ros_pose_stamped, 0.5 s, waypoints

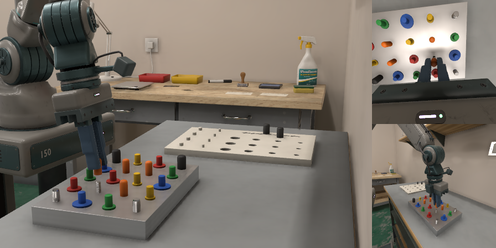R 471 -267 86, 18 2 -98, 15 -99 0, 12. Camera 941 -878 315, -44 87 -22, 89 45 0
pose: {position: {x: 0.4706, y: -0.2669, z: 0.0861}, orientation: {x: -0.993, y: -0.075, z: -0.090, w: 0.005}}
gripper: {position: 0.0121}

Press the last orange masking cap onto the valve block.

pose: {position: {x: 0.4701, y: -0.2668, z: 0.0689}, orientation: {x: -0.993, y: -0.075, z: -0.090, w: 0.004}}
gripper: {position: 0.0003}
